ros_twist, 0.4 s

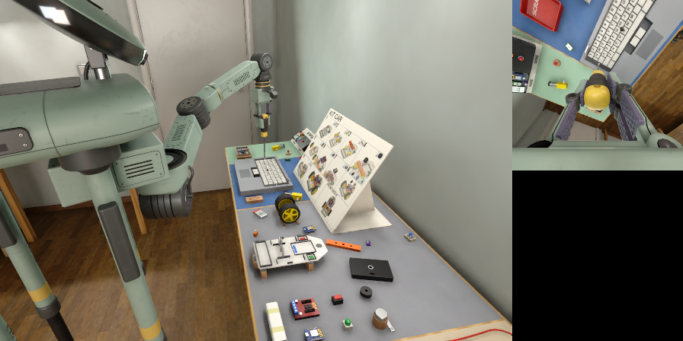R 740 368 195, 0 1 -100, -99 -13 0, 31. Base. Camera 125 -665 555, 43 79 -44, 86 -50 -5

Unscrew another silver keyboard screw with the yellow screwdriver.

twist: {linear: {x: -0.004, y: -0.004, z: -0.014}, angular: {x: -0.01, y: 0.01, z: -1.39}}
gripper: {position: 0.022}
cmd_vel: {linear: {x: 0.000, y: 0.000}, angular: {z: 0.000}}
